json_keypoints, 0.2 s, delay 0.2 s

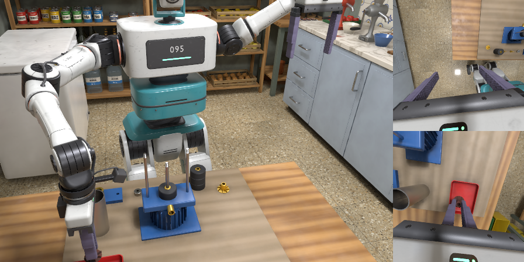R 602 -362 110, 0 0 -100, 99 -15 0, 17. L 380 347 448, 0 0 -100, 0 -100 0, 128. Base. Camera 1165 -334 732, -80 32 -50, 36 93 2
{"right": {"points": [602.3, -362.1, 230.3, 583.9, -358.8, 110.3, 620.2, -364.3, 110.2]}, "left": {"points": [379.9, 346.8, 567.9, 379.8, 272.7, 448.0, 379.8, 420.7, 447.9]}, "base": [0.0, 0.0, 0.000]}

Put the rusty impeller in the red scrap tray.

{"right": {"points": [602.6, -364.1, 203.4, 592.4, -362.3, 83.4, 612.6, -365.3, 83.4]}, "left": {"points": [379.7, 346.9, 567.9, 379.6, 272.8, 448.0, 379.6, 420.8, 447.8]}}
